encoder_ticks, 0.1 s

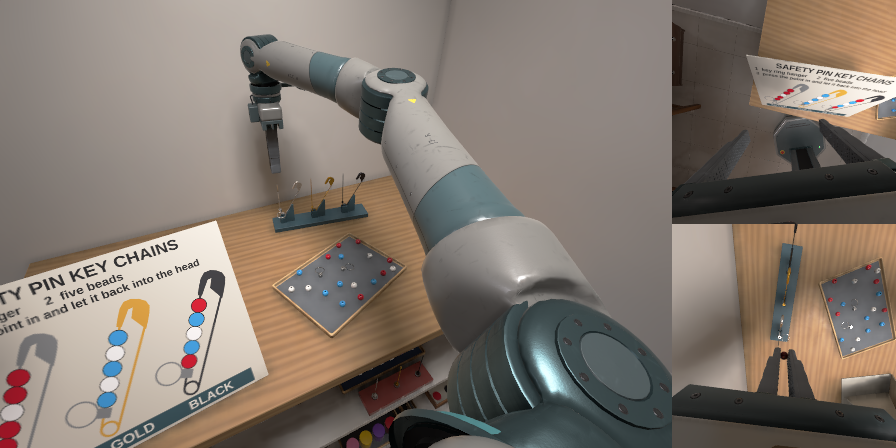R joints 103 44 -98 49 -83 97 -54, 734 -511 1026, -1 1 -100, -86 51 2, 13. L joints 121 28 -91 104 -60 96 -103, 514 95 1172, 0 0 -100, 0 -100 0, 128. Torso joints 663. Base. Head -48 37. Camera 115 -66 1402, 54 -59 -60, -74 -67 0
3218,2545,928,2609,1108,3148,1438,13,3424,2370,1013,3233,1361,3145,880,128,663,0,0,2048,1506,2467

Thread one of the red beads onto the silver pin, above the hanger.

3201,2530,927,2573,1100,3129,1421,11,3424,2370,1013,3233,1362,3145,881,128,663,0,0,2048,1507,2467
